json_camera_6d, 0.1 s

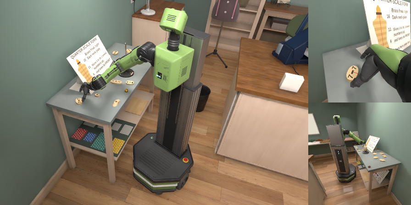R -495 -51 1544, -54 73 41, -38 -65 66, 60, tips 15 -4 124, 15 98 125, 6 43 74, -10 40 66. Base. Camera 1811, 6 -77 -64
{"arm": {"position": [-0.495, -0.051, 1.544], "rotation": [-0.749, -0.200, -0.632, -0.379, -0.652, 0.656], "gripper": 0.060, "thumb": [0.015, -0.004, 0.124], "index": [0.015, 0.098, 0.125], "middle": [0.006, 0.043, 0.074], "ring": [-0.010, 0.040, 0.066]}, "base": [0.000, 0.000, 0.000]}

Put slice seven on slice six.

{"arm": {"position": [-0.498, -0.046, 1.546], "rotation": [-0.755, -0.196, -0.625, -0.381, -0.645, 0.662], "gripper": 0.060, "thumb": [0.015, -0.004, 0.124], "index": [0.015, 0.098, 0.125], "middle": [0.006, 0.043, 0.074], "ring": [-0.010, 0.041, 0.065]}, "base": [0.000, 0.000, 0.000]}
